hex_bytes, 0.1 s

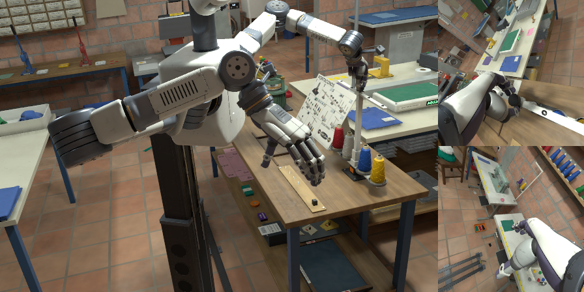R 105 414 717, 0 100 -1, 83 0 -56, 96, tips 15 -12 123, 21 106 124, 4 106 125, -13 107 122, -28 104 102. L 515 564 1592, 0 100 0, -53 0 -85, 33, tips 15 -23 124, 24 -72 125, 6 -71 126, -10 -40 66, -21 -39 59. Base. Camera 976, -4 44 90, 100 10 0

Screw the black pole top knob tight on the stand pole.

800800800800800800000800800800800800800800800800800800800800800800800800800801800829BE78007E18007FA818800800826800800800800800800800800800800
